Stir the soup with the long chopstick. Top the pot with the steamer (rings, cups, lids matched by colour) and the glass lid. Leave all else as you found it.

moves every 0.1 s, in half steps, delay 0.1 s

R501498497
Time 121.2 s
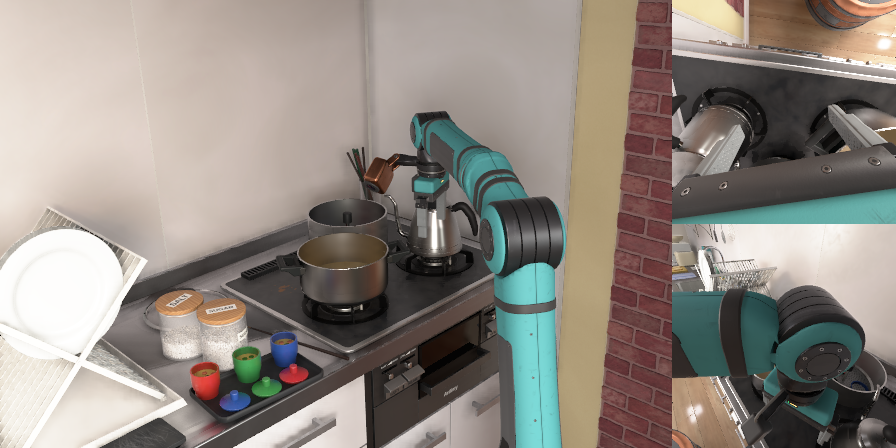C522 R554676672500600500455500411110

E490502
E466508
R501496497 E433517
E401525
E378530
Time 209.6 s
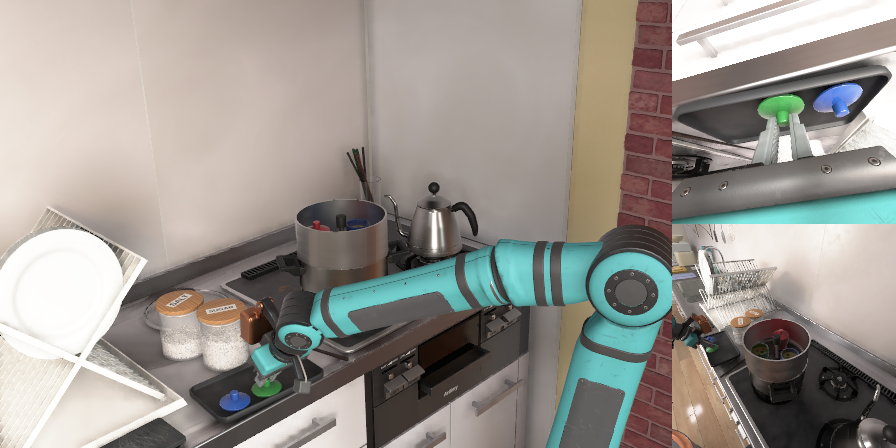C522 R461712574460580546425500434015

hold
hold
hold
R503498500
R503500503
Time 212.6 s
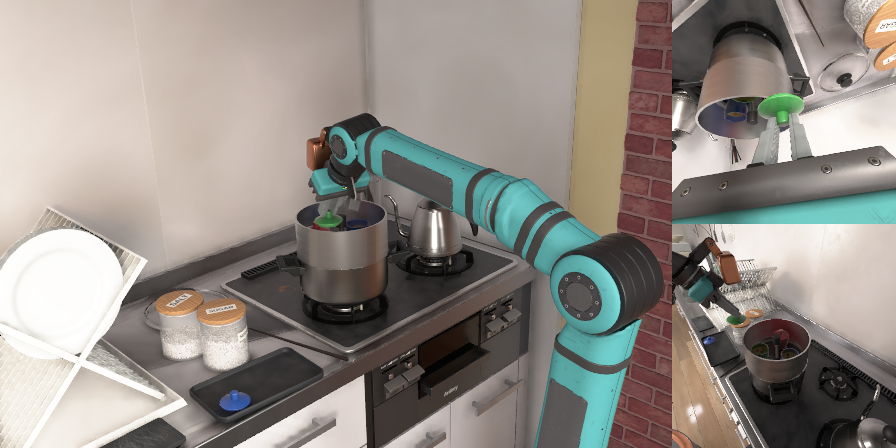C522 R495645630471580553412499453014

R550504579503510499500
R536540555503508499500
R522554528
R510546511
R504526502
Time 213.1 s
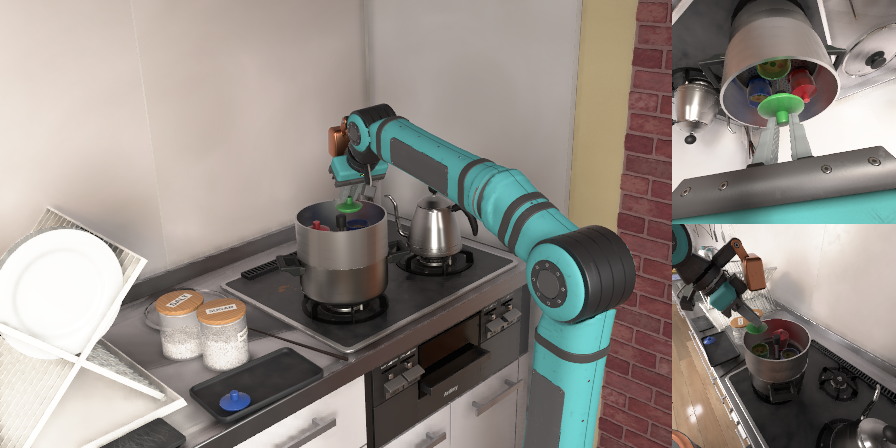C522 R505647646476580555408500460014

hold
hold
R502498496
hold
R502500496
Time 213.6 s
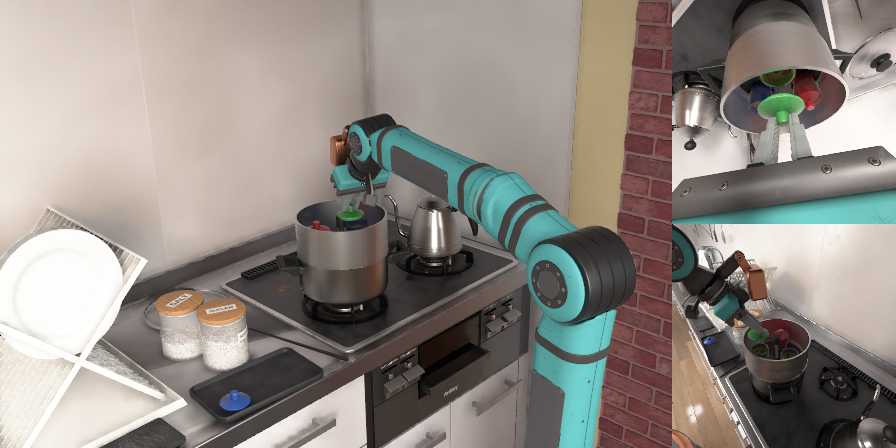C522 R506651647476580556408500460014

R499512497
R500528496
R500546496
R502554496
R502548496
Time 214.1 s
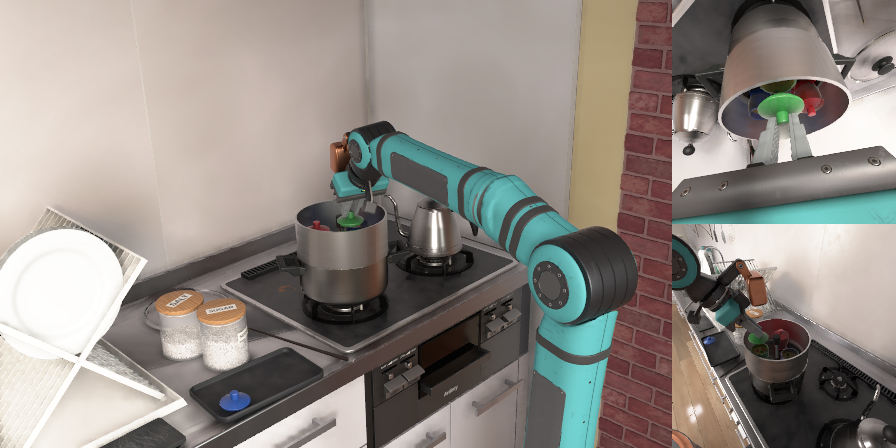C522 R505656646476580556408500460014

R502538496
R502528496
R501522498
R501514498
hold
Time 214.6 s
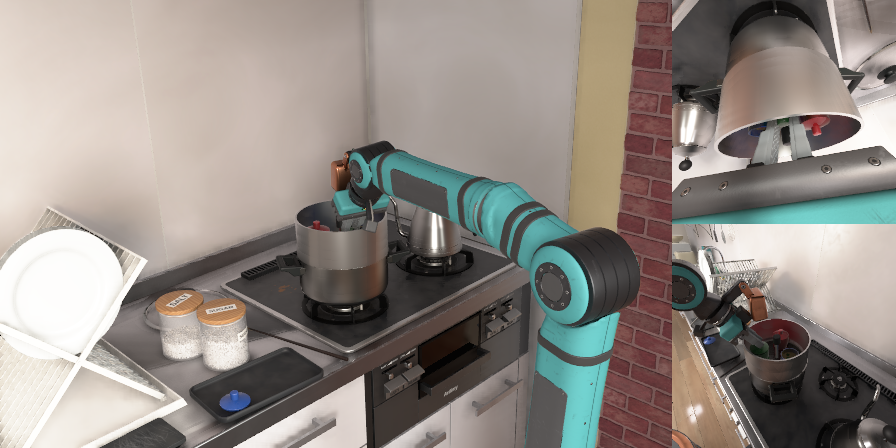C522 R505665646476580556408500460014

hold
hold
R501498498500500500514
hold
R501498498
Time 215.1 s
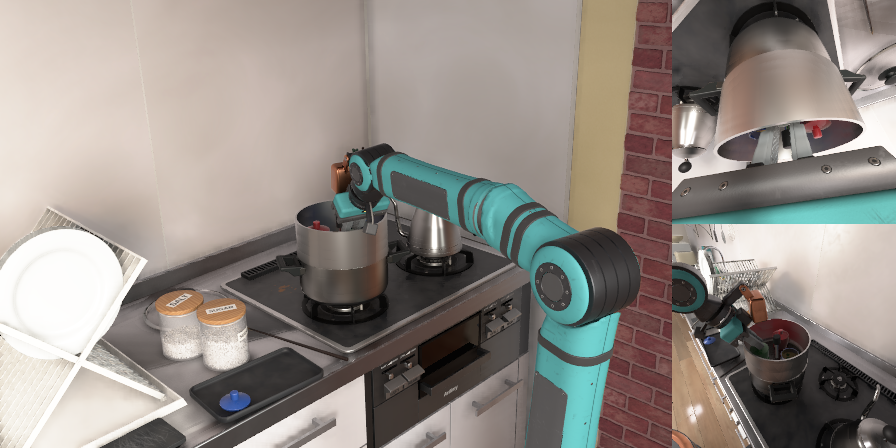C522 R505666646476580556408500460024

hold
hold
hold
hold
hold
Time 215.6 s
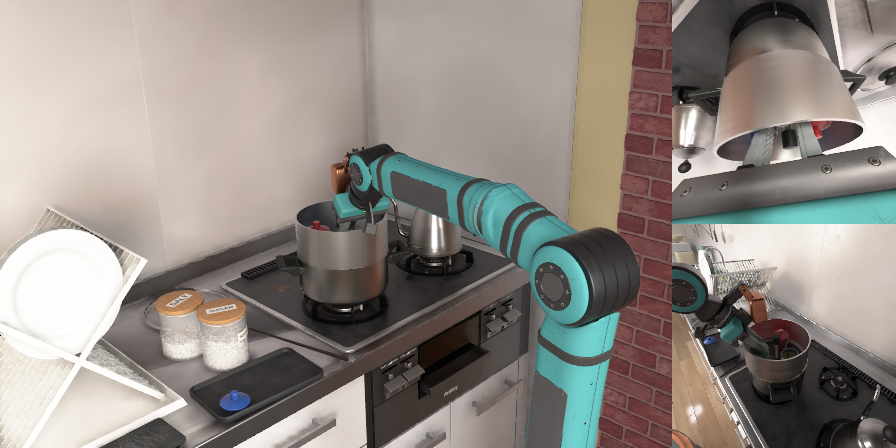C522 R505666646476580556408500460028

R502496496
hold
hold
R502480496
R500460496
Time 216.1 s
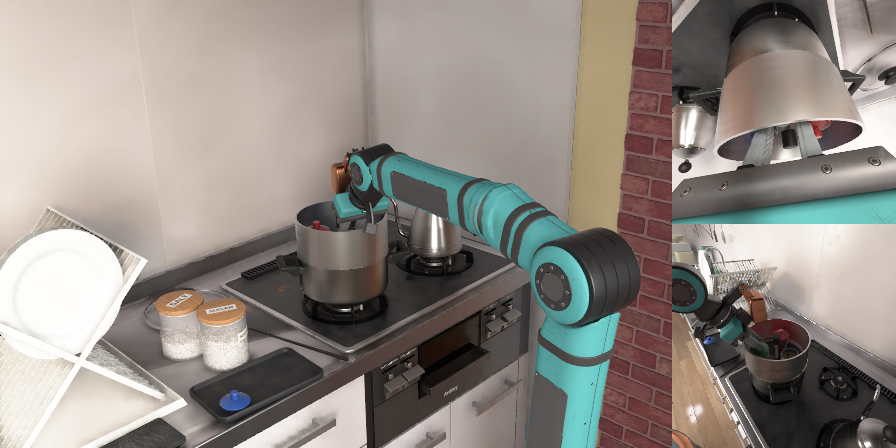C522 R505665646476580556408500460028

R493432486500498500500
R483418473500496500507
R463428445500492500500
R444454418500488500500
R431492400500486500500
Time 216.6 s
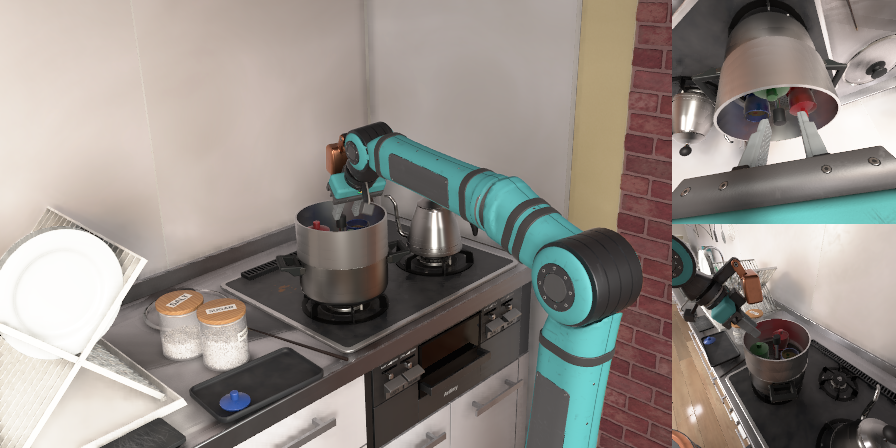C522 R502653642475580555409500458035

R428520396499484502500
R428538395499484502500
R427544395499484502500
R427546394500484500500
R429546394500484500500
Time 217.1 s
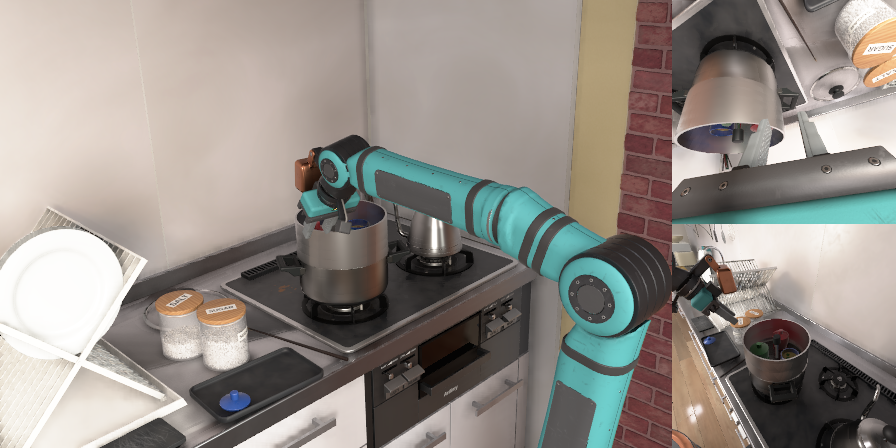C522 R486656619469580552415500448035

R427546394499484502500
R426546395499484502500
R428546395499484502500
R429546395499484502500
R427546395499484502500
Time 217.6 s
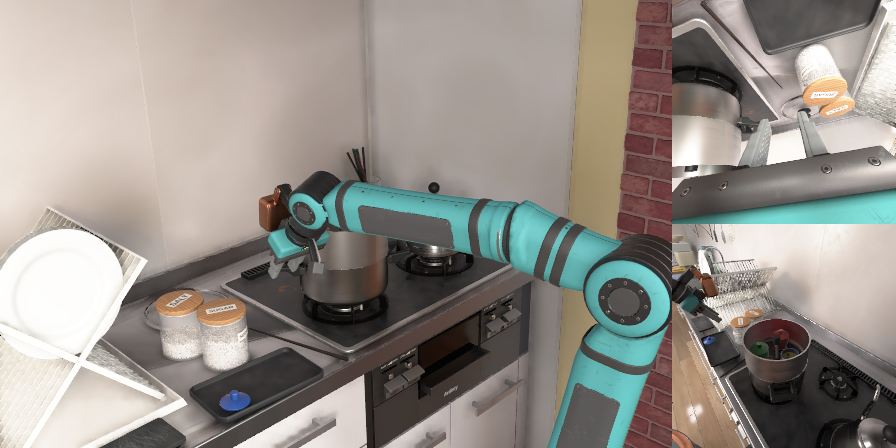C522 R469666596463579548421501438035

R429548395499484502500
R430556397499484502500
R434566406499484501500
R446580421500488500500
R456588437500490500500
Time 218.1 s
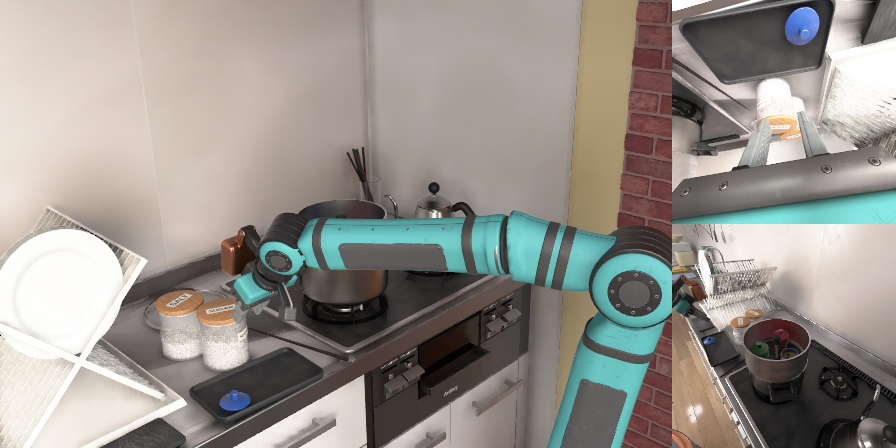C522 R453678573457579544429500430035

R471596456
R482592470499494501500
R492576483
R498554491
R500530497
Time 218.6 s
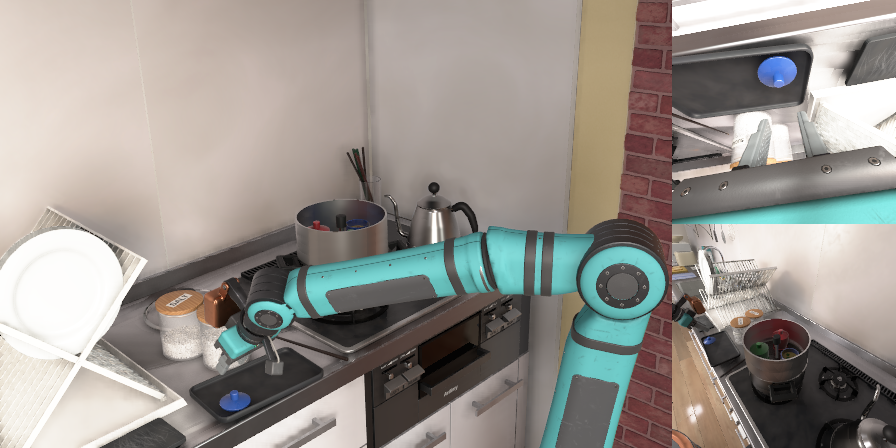C522 R446699563455579541433500426035

hold
hold
hold
hold
hold
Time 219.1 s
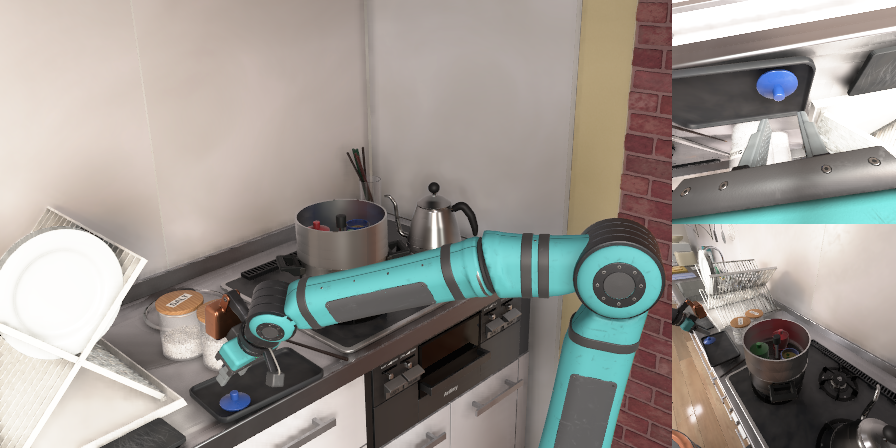C522 R446703563454579541433500426035

hold
R501498501
hold
hold
hold
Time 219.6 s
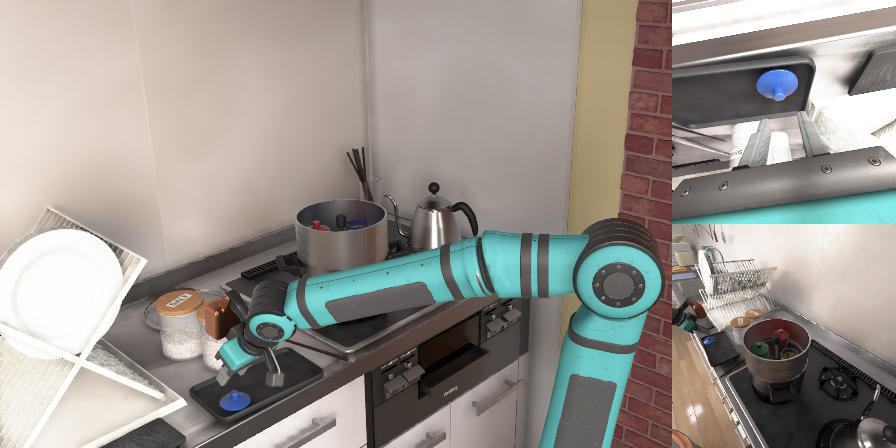C522 R446703563455579541433500426035

R501510499
R501522499
R501534499
R503538500
R504536499
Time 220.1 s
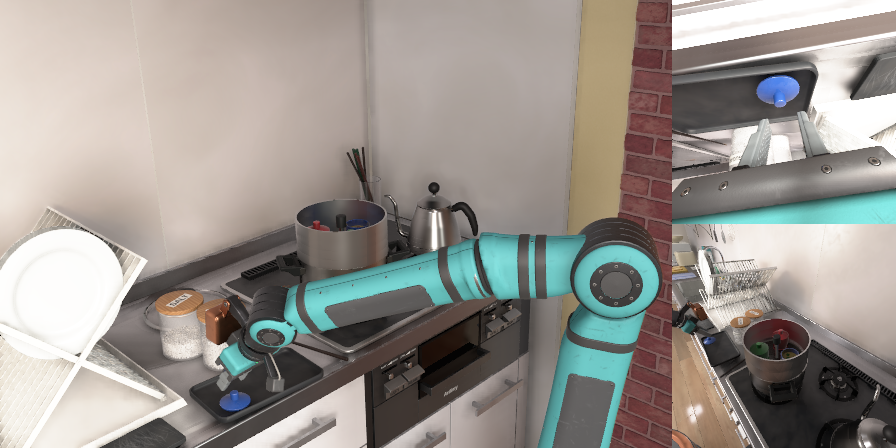C522 R446706563455579541433500426035

R504530499
R501516499
hold
hold
R503498500500500500465
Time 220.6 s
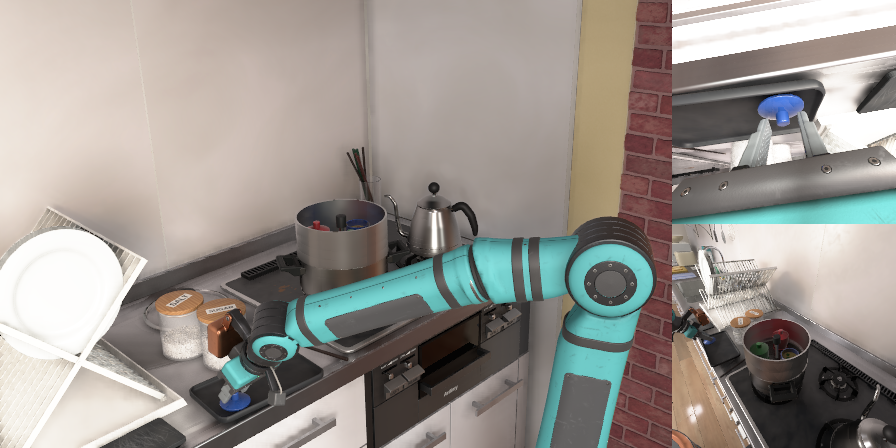C522 R446712563454579541433500426035

hold
hold
R501498499
hold
hold
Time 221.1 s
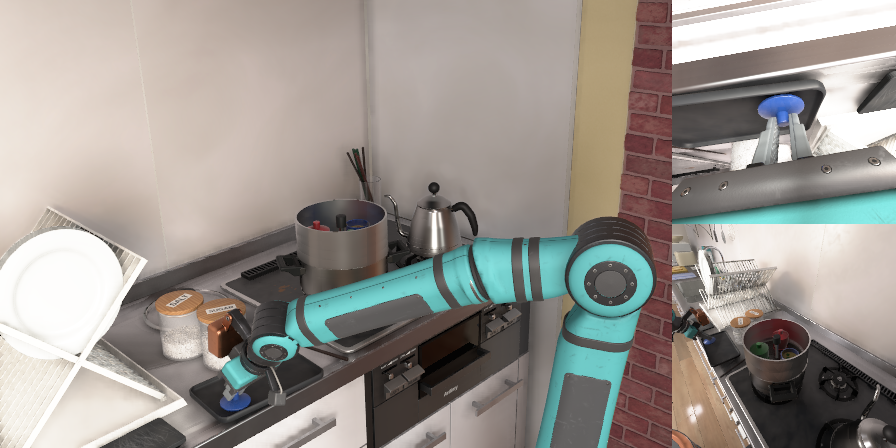C522 R446712563455579541433500426014

R501482499
R501460499
R501428499
R501404501
R503382503
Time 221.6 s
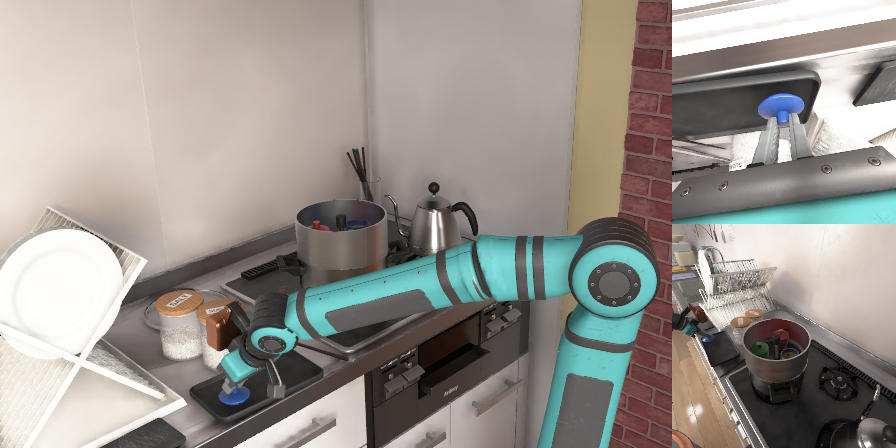C522 R446707563455579541433500426014

R507372507
R513370521500502500500
R522376537
R535390557500504500500
R547406576500506500500
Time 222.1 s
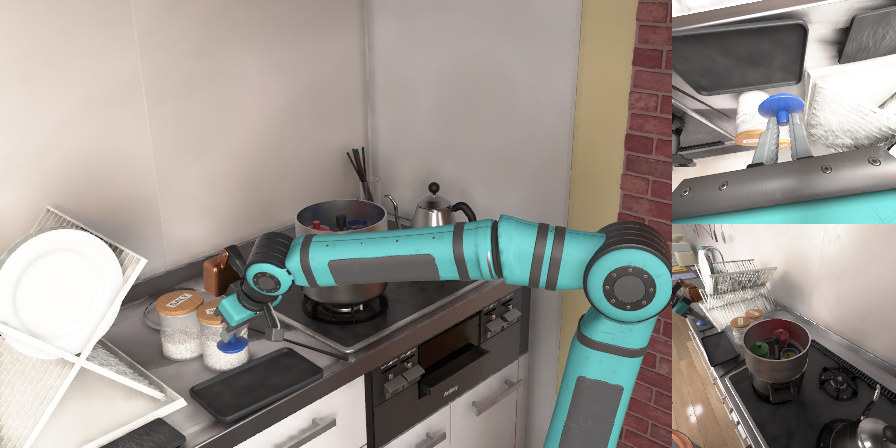C522 R448679566455579541433500426014

R555426593501508501500
R562442604501508501500
R566454609503508500500
R567458611501508499500
R567462609501508499500
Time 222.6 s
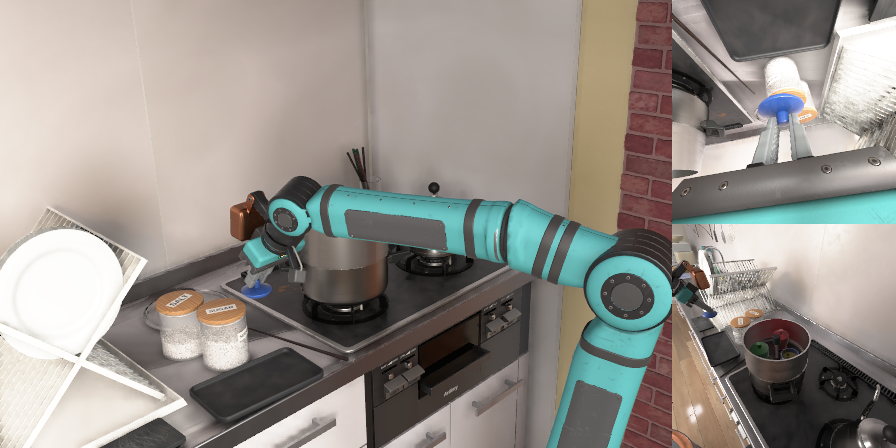C522 R462662589457579543429499430014

R566462610501508499500
R568462612503508500500
R567460612503508500500
R567460610500510500500
R567460611500510500500
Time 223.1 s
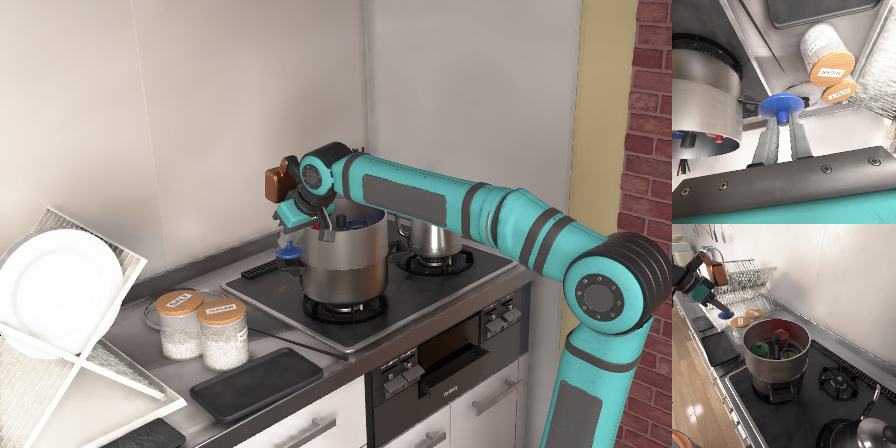C522 R475654612459579545425500433014

R566462610501508498500
R566462611503508500500
R567462610503508500500
R567462611500508500500
R566460610500508500500
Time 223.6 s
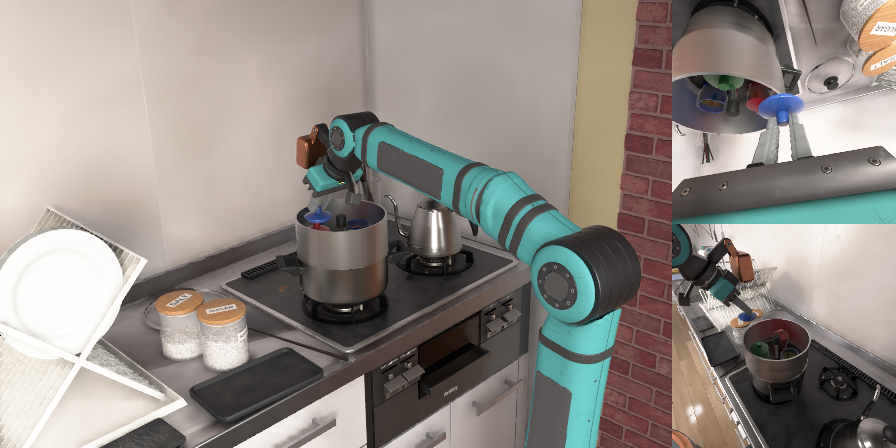C522 R490646637462579548421500438014

R566462611501508498500
R565472609503510500500
R565490605503508500500
R552524582502508501500
R538554558
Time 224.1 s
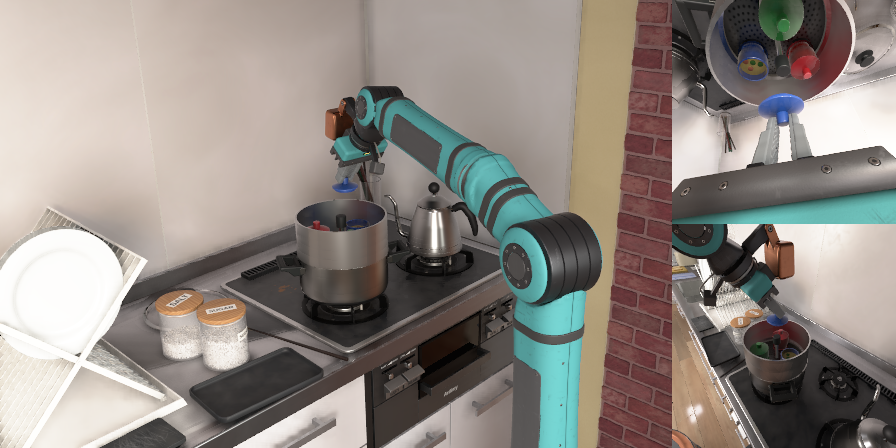C522 R504639662465579550418500443014

R520560528
R508550510
R503528499
hold
hold
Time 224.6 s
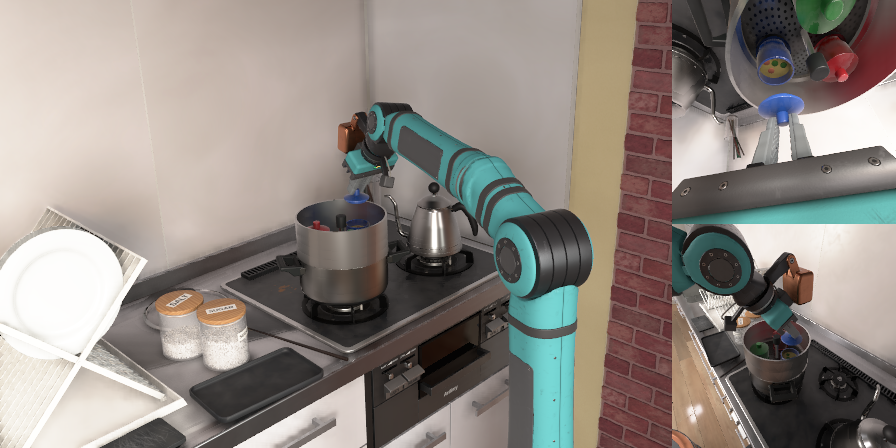C522 R509650670466579551417500445014

R501496498
hold
hold
hold
R501496496
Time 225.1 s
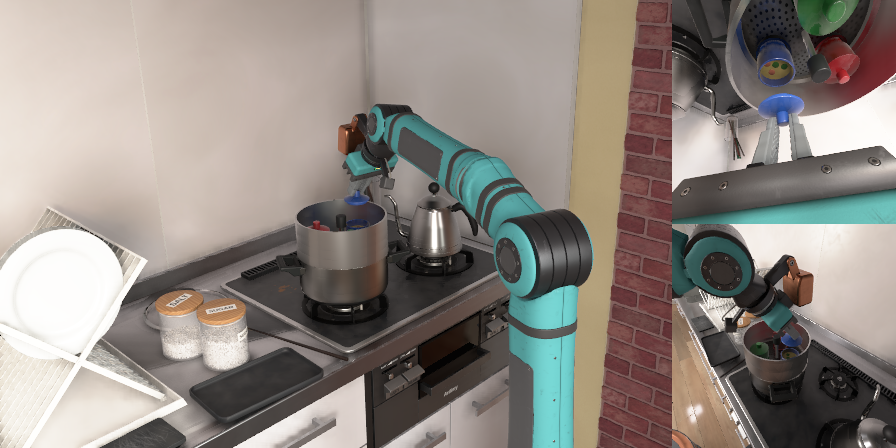C522 R509651671466579551417500445014

hold
hold
R501496496
hold
hold
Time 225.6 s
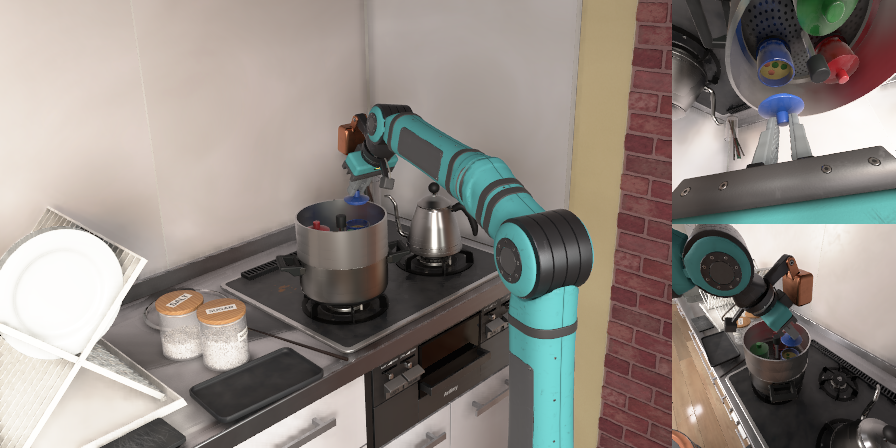C522 R509651670466579551417500445014

R501512496
R499530497
R499548497
R501556496
R502548497
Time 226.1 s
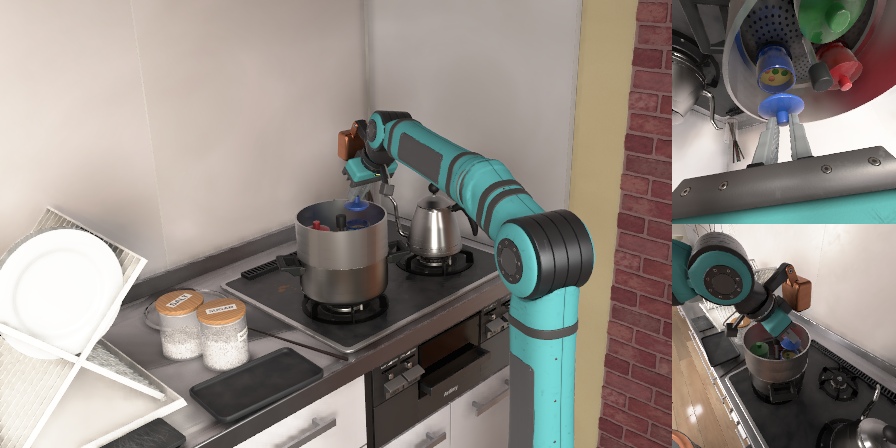C522 R509655670466579551417500445014

R502538497
R502528497
R501522496
R501512496
hold
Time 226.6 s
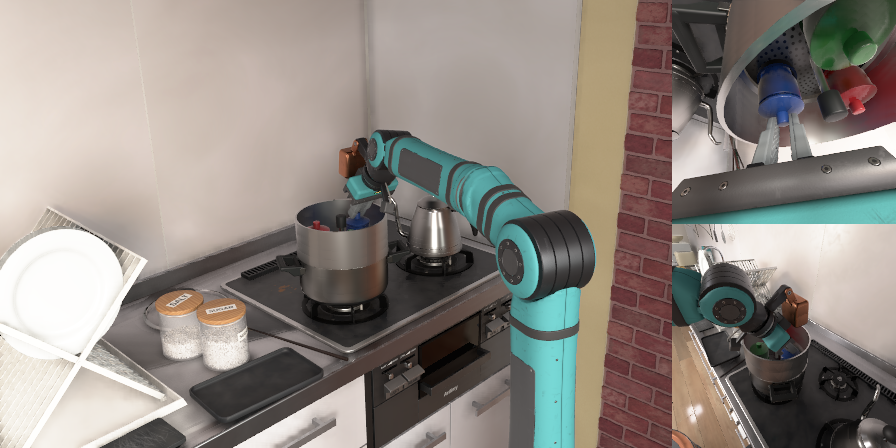C522 R509665670466579551417500445014

hold
R501498498
hold
R501498498500500500514
hold
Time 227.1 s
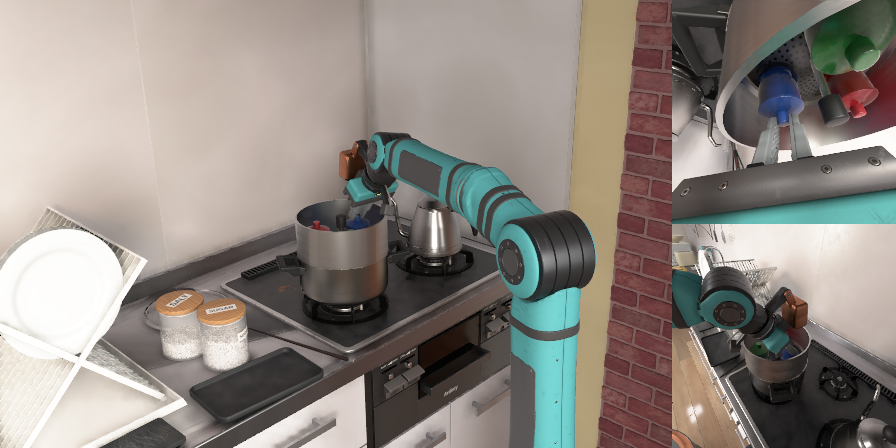C522 R509665670466579551417500445014

hold
hold
hold
hold
R499482497
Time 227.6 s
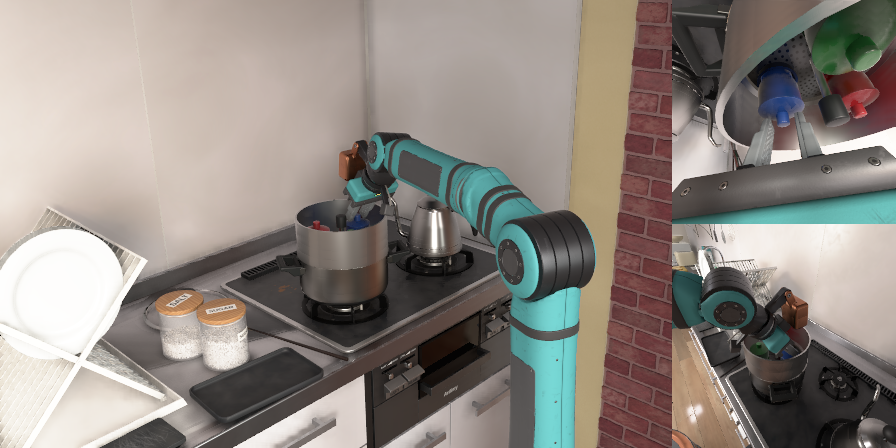C522 R509666670466579551417500445028

R499462497
R495434497
R486414496500498500500
R458408494500494500500
R429418491502490501540
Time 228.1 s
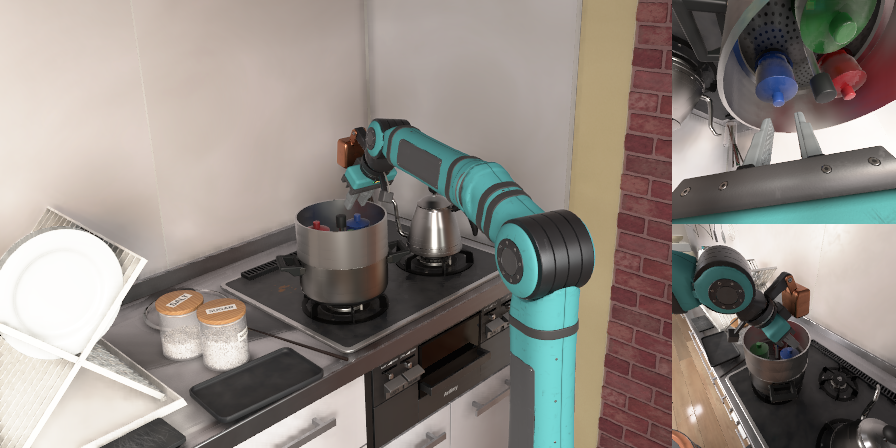C522 R508656670466579551417500445028

R400452490503486502540
R384486487503482502534
R378516487502482504500
R377530488502482504500
R379536485502482504500
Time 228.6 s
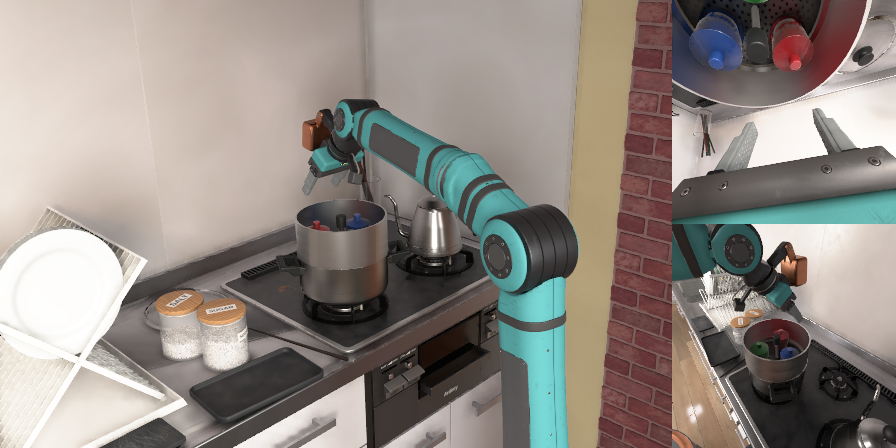C522 R486647668460578548423500436072

R379540487503482503500
R379540486503482503500
R378540487501482504500
R380538488501482504500
R380538487501482504500
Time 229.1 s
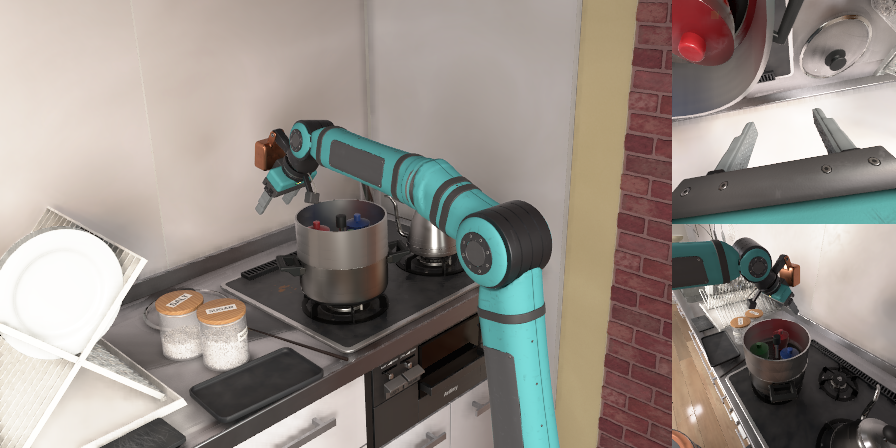C522 R458657666452577543433500426072

R379538485503482503500
R379540485503480503500
R381540486502480503500
R382540486504482505500
R387550486502484503500
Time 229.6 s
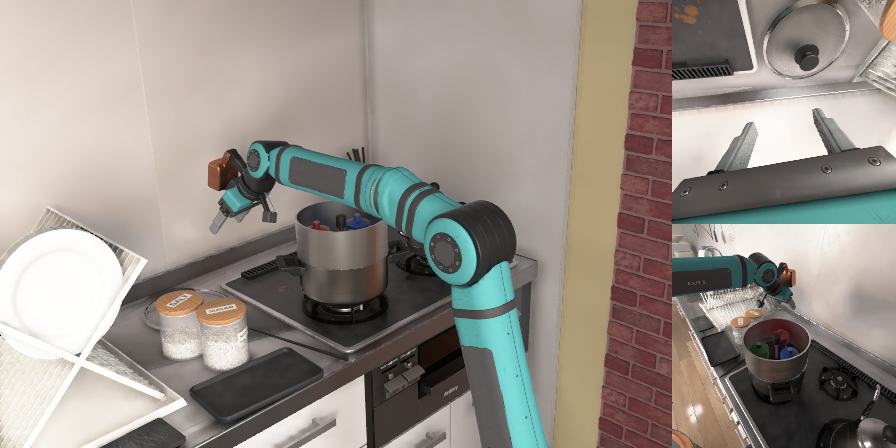C522 R431666664445575537444500417072

R394560486502484503500
R414574489502486503500
R433582492502490503500
R455586492501494502500
R472582494501496502500
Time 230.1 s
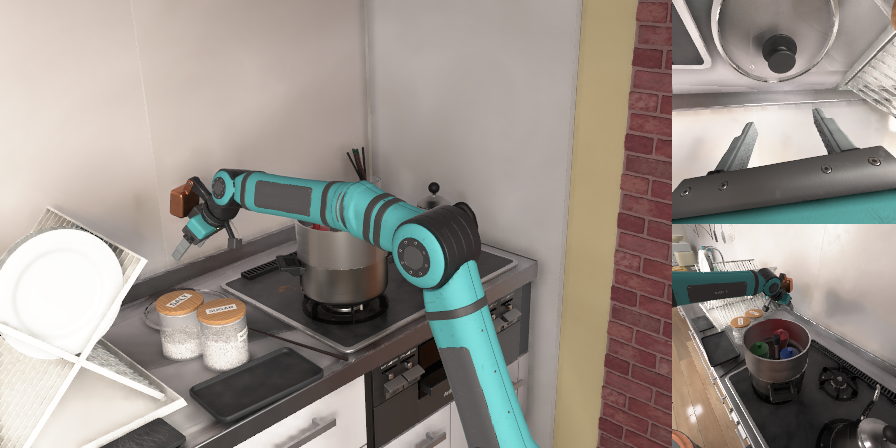C522 R408682662440573531454500411072

R487570496
R495550498
R498524496
R501508497
hold
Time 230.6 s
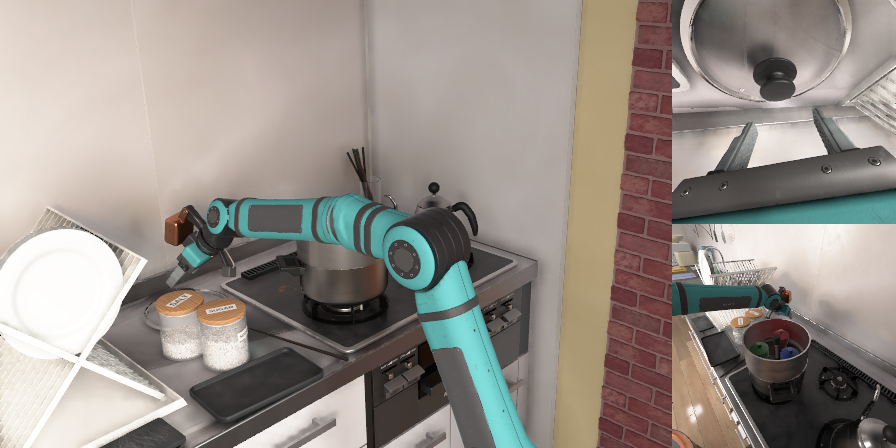C522 R404696661439573531455500410072

hold
hold
R501512497
R500528500
R500542500
